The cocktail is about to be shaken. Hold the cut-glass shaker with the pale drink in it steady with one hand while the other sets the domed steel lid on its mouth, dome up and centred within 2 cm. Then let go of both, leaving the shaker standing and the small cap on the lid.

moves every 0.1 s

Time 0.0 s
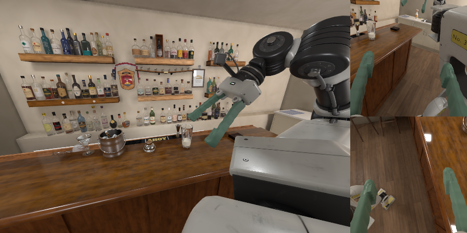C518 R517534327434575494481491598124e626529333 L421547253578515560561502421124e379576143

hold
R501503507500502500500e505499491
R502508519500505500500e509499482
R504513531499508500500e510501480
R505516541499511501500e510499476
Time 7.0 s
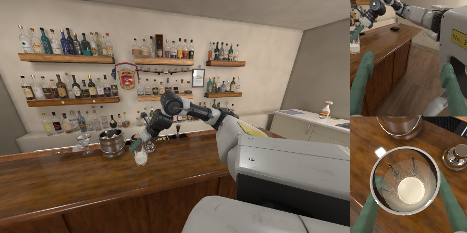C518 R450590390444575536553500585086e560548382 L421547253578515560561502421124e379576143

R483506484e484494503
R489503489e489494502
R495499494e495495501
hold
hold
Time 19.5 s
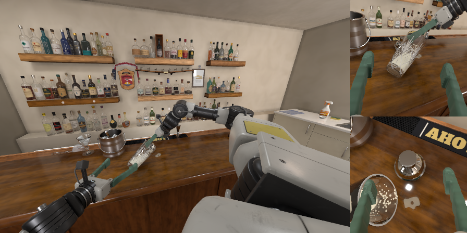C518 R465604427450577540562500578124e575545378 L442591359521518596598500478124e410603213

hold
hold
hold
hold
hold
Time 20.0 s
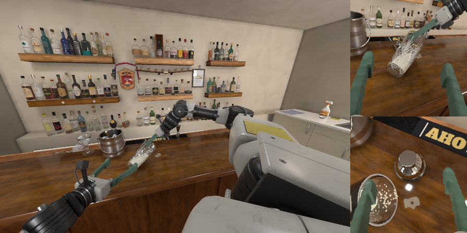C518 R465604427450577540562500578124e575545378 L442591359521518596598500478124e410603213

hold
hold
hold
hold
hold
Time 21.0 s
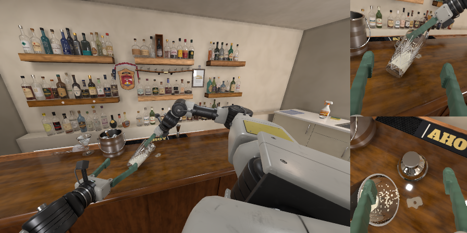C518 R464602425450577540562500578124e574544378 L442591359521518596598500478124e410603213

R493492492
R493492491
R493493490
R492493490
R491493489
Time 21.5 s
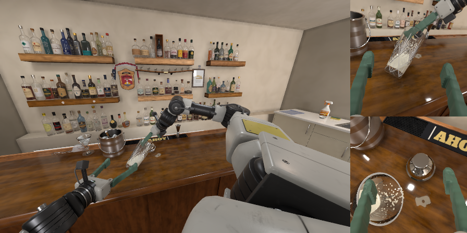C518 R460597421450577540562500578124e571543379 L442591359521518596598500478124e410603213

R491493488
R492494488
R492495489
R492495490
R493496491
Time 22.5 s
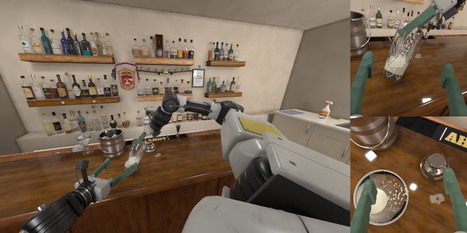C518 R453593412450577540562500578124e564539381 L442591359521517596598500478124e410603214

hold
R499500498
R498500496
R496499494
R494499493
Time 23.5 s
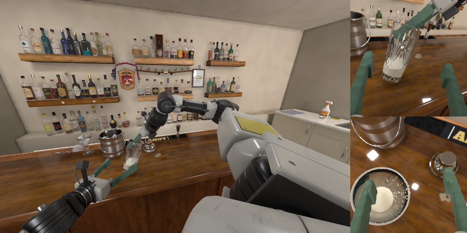C518 R449592405450577540562500578124e559538382 L442591359521518596598500478124e410603214

R494500490
R494500491
R494500492
R494499492
R495500492
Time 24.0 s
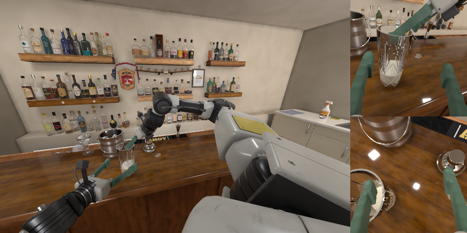C518 R445592400450577540562500578124e554537382 L442591359521518596598500478124e410603214

R495500492
R495501492
R495500491
R495500491
R495500494
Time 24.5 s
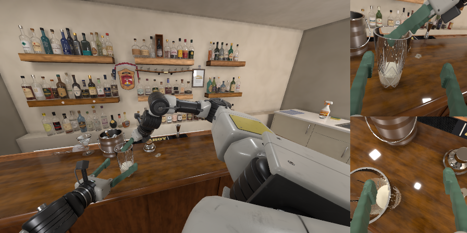C518 R442592396450577540562500578124e550536383 L442591359521518596598500478124e410603214

R496501497e497495500
R497501499
R497500499
hold
R499500500
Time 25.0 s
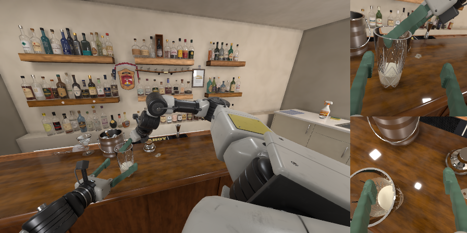C518 R441593395450577540562500578124e549535382 L442591359521518596598500478124e410603214

R499500500
hold
hold
R502490498
R504478496e504488499
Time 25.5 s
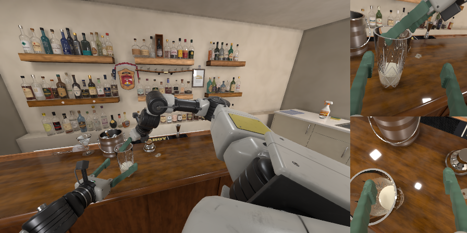C518 R441589394450577540562500578124e549534382 L442591359521518596598500478124e410603213

R506466495e503480497
R509460496e503480497
R515464508e513483495 Le500500500
R521472523e525486494
R524490535e530500496
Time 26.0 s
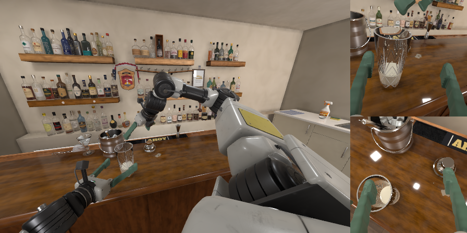C518 R449572400450577540562500578124e555525380 L441591359521517596598500478124e410603214

R524509541e529516499
R521526539e525524500
R517534534e523523499
R515540530e521522498
R514540527
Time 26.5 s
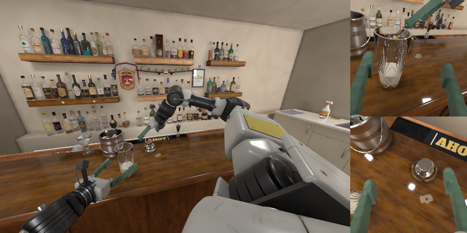C518 R460588419450577540562500578124e569535379 L442591359521518596598500478124e410603214

R512538524
R511534521
R508526517
R506520512
R504512507
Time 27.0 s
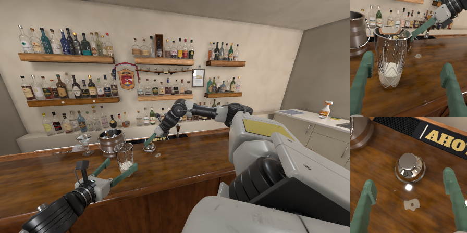C518 R465603429450577540562500578124e574542378 L442591359521518596598500478124e410603213

hold
hold
hold
hold
hold
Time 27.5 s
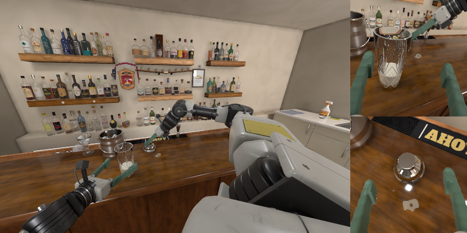C518 R465604429450577540562500578124e574542378 L442591359521518596598500478124e410603214

hold
Le491491499
Le484484498
Le484482498
Le485482499
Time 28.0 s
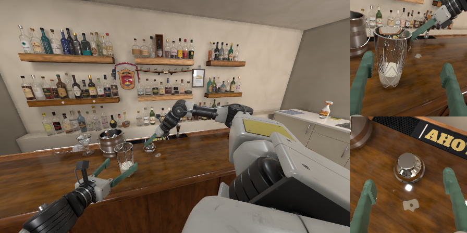C518 R464604429450577540562500578124e574542378 L442591359521517596598500478124e405598213

R500501501 L499500500e486482499
R495509504 L491507505500498500500e493489501
R488518509 L481514512500497500500
R483527514 L481518524500497500500
R480530516 L487516535500496500500
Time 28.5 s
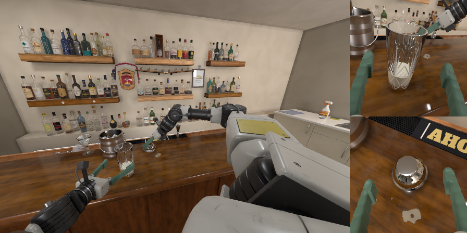C518 R459613433450577540562500578124e569542380 L435597367517517597598500482124e404593216

R482528515 L496513537e519489530
R486523512 L502508533
R490517508 L504503525
R492512505 L504503518
R495506503 L502502510
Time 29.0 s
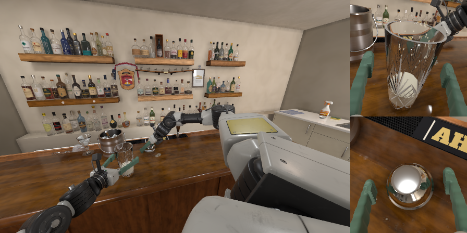C518 R452623438450577540562500578124e559544382 L435601381516517597599500484124e413588229

hold
hold
hold
R500500500
R500500500500500500460 L500500500500500500460
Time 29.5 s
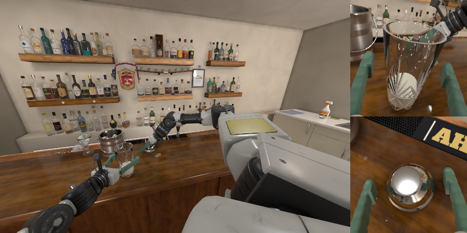C518 R452623439450577540562500578124e558544382 L436601381516518597599500484124e414587230

R500501500500500500460 L499500500500500500460
R500500500500500500460 L500500500500500500460
R500500500500500500460
R500499500500500500460 L500499500500500500460
R500500500500500500473 L500500500500500500460
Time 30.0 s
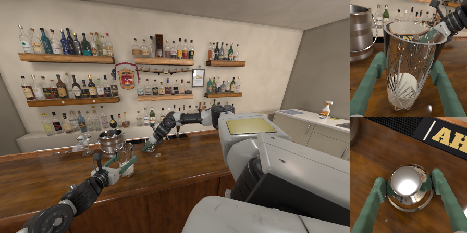C518 R452623439450577540562500578086e558544382 L435601381516517597599500484080e414587230

L500500500500500500473
hold
R500499500
R500489499 L501501500500500500500
R500476498
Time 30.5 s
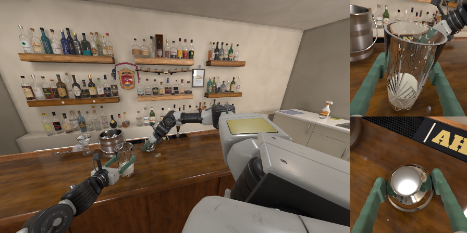C518 R452620438450577540562500578086e559543382 L435601381516517597599500484078e414587230

R500462493500499500500
R499454486499498500500e506485498
R498451480499497499500
R497452475500496499500
R496456470500496500500
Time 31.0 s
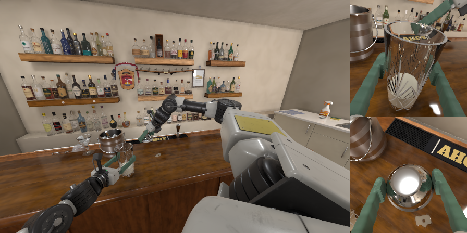C518 R451595428448576538558500581086e562537381 L435601381516517597599500484077e414587230

R496458466500496500500
R495462462499495499500
R495466458499495499500
R494471454500495500500e497485497
R494477451500495500500
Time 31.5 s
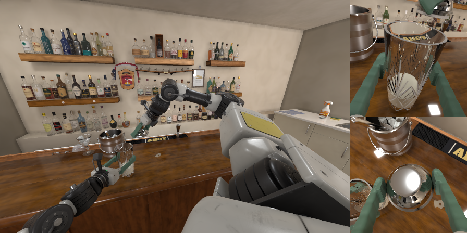C518 R448576406444576534551499586086e562531380 L435601381516517597599500484077e414588230

R494484448499495499500
R494492448499496499500
R494496452499496500500
R495499458499497500500e490489499
R496501467e490488499
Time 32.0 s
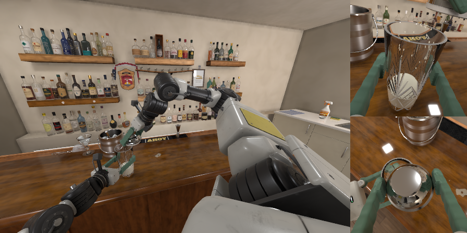C518 R445573382443576530546500589086e557524380 L435601381516517597599500484077e414588230

R497502475
R498501486
hold
R501500500
R501500500500499500500
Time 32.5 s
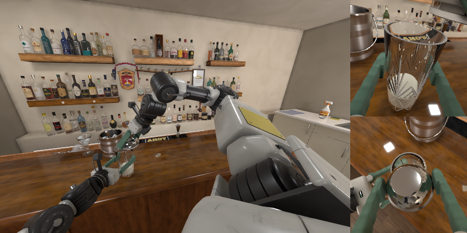C518 R444573375443577529545500589086e554522379 L435601381516517597599500484077e414587230

hold
hold
R491504504499500497500e489490498
R483508508497500493500e477483497
R480510510497500492500e473485497 L500501500
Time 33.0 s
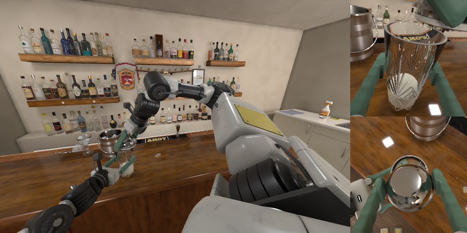C518 R439575377448581526544499590086e549518379 L435601381515517597599500484077e414588230

R482511509497501494500
R486510507498501497500
R491507506500500499500
R494505504
R495502503501500501500
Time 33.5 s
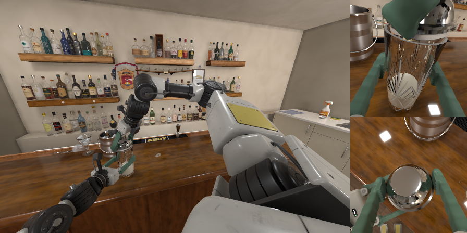C518 R433580380452584525545499589086e540516378 L435600381516517597599500484077e414587230

R497501501501500503500
R499501500502500504500
R500502500503500505500
R501503500502500506500
R502504499502499506500
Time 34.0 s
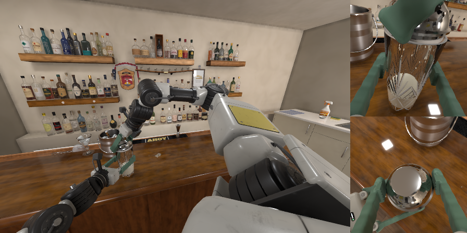C518 R433581380445579528545499589086e543520379 L435600381516517597599500484077e414587230

R502503499502499504500
R501502499501500502500
R500501500
hold
hold
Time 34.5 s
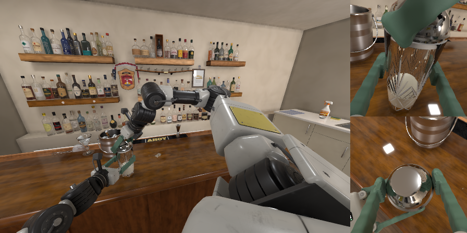C518 R433582380443576529545499589086e546522380 L435600381516517597599500484077e414587230

R500501500500500500516
hold
R500500500
hold
R500494500
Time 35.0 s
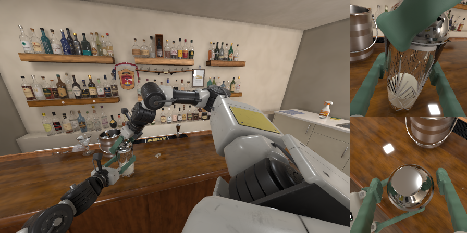C518 R433581380443576529545499589102e546522380 L435600381516517597599500484077e414587230

R500485500
R500480500
R500479501
R500485501
R499493500
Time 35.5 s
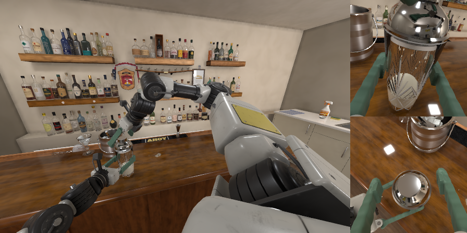C518 R433572380443576529545499589102e546518379 L435600381516517597599500484077e414587230

R500499500
hold
hold
R500500500500500500460
R500500500500500500460
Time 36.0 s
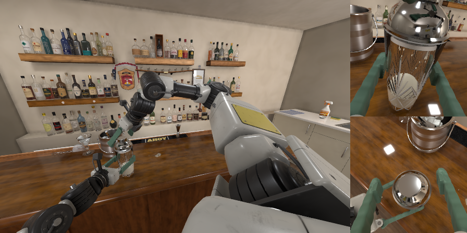C518 R433572380443576529545499589100e546518379 L435600381516517597599500484077e414587230

R500500500500500500460
R500500501500500500460
R500500501500500500471
R500501500
hold
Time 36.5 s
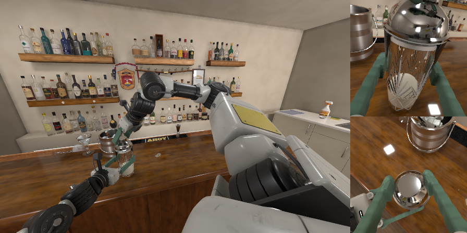C518 R433572380443576529545499589054e546518379 L435600381516517597599500484077e414587230

hold
R500501500
R500503501
R500506501
R500506501
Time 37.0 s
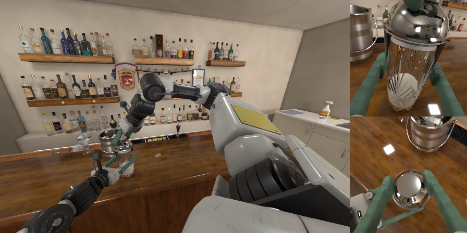C518 R433574380443577529545499589054e546519379 L435600381516517597599500484077e414587230

R500506500e501500500
R501506500e502500500
R501508500e500501500
R501511500
R501513501
